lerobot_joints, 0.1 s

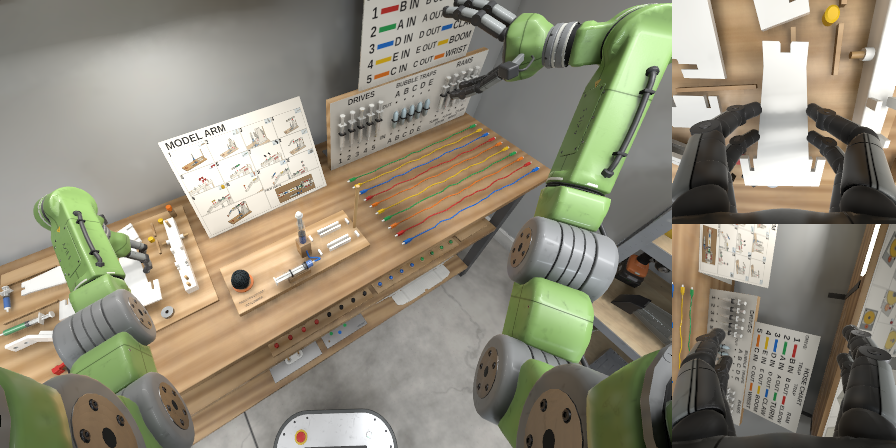R joints 26 29 65 38 98 -109 -17, 698 -246 512, 67 66 -34, 15 33 93, 126, tips 18 -74 147, 18 74 147, -18 74 147, -18 -74 147. L joints 38 17 47 31 35 -113 114, 503 535 61, 2 6 -100, 42 -90 -5, 47, tips 18 31 146, 18 -32 146, -18 -37 146, -18 36 146. Torso joints 784. Base. Head -2 53. Camera 109 0 772, 60 -2 -80, -3 -100 0
{"right_j1.pos": 25.9, "right_j2.pos": 28.6, "right_j3.pos": 65.4, "right_j4.pos": 38.5, "right_j5.pos": 97.7, "right_j6.pos": -109.2, "right_j7.pos": -16.7, "right_grip.pos": 100, "right_thumb_x.pos": 18.4, "right_thumb_y.pos": -73.9, "right_thumb_z.pos": 146.6, "right_index_x.pos": 18.4, "right_index_y.pos": 73.9, "right_index_z.pos": 146.6, "right_middle_x.pos": -18.4, "right_middle_y.pos": 73.8, "right_middle_z.pos": 146.7, "right_ring_x.pos": -18.4, "right_ring_y.pos": -73.8, "right_ring_z.pos": 146.7, "left_j1.pos": 37.7, "left_j2.pos": 17.3, "left_j3.pos": 47.4, "left_j4.pos": 30.9, "left_j5.pos": 35.0, "left_j6.pos": -113.2, "left_j7.pos": 114.4, "left_grip.pos": 38, "left_thumb_x.pos": 18.4, "left_thumb_y.pos": 31.2, "left_thumb_z.pos": 146.2, "left_index_x.pos": 18.4, "left_index_y.pos": -32.2, "left_index_z.pos": 146.4, "left_middle_x.pos": -18.4, "left_middle_y.pos": -36.9, "left_middle_z.pos": 146.5, "left_ring_x.pos": -18.4, "left_ring_y.pos": 36.2, "left_ring_z.pos": 146.3, "t1.pos": 783.7, "forward.pos": 0.0, "left.pos": 0.0, "turn_left.pos": 0.0, "pan.pos": -1.5, "tilt.pos": 53.2}

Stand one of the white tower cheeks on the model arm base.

{"right_j1.pos": 25.9, "right_j2.pos": 28.6, "right_j3.pos": 65.3, "right_j4.pos": 38.5, "right_j5.pos": 97.6, "right_j6.pos": -109.2, "right_j7.pos": -16.7, "right_grip.pos": 100, "right_thumb_x.pos": 18.4, "right_thumb_y.pos": -73.8, "right_thumb_z.pos": 146.7, "right_index_x.pos": 18.4, "right_index_y.pos": 73.6, "right_index_z.pos": 146.7, "right_middle_x.pos": -18.4, "right_middle_y.pos": 73.6, "right_middle_z.pos": 146.7, "right_ring_x.pos": -18.4, "right_ring_y.pos": -73.6, "right_ring_z.pos": 146.7, "left_j1.pos": 34.0, "left_j2.pos": 14.9, "left_j3.pos": 50.2, "left_j4.pos": 33.6, "left_j5.pos": 30.0, "left_j6.pos": -118.6, "left_j7.pos": 105.7, "left_grip.pos": 26, "left_thumb_x.pos": 18.4, "left_thumb_y.pos": 23.0, "left_thumb_z.pos": 144.6, "left_index_x.pos": 18.4, "left_index_y.pos": -19.2, "left_index_z.pos": 143.8, "left_middle_x.pos": -18.4, "left_middle_y.pos": -21.9, "left_middle_z.pos": 144.6, "left_ring_x.pos": -18.4, "left_ring_y.pos": 21.5, "left_ring_z.pos": 144.4, "t1.pos": 783.7, "forward.pos": -0.1, "left.pos": 0.0, "turn_left.pos": 0.0, "pan.pos": -1.5, "tilt.pos": 53.2}
